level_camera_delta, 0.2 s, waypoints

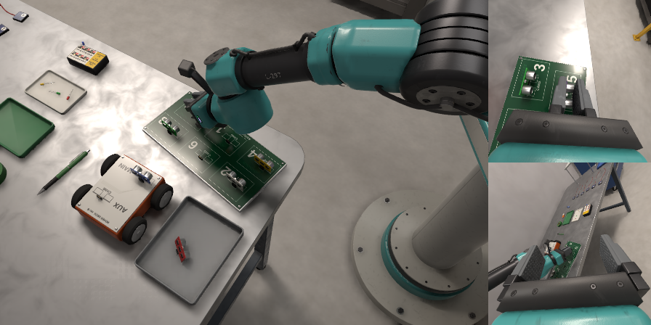R 108 503 789, -97 20 -12, 2 56 83, 94. L -108 724 581, -59 61 53, 67 0 74, 14. Camera 783, 0 86 51, 100 0 0

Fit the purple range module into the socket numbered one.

L500489500500500500486
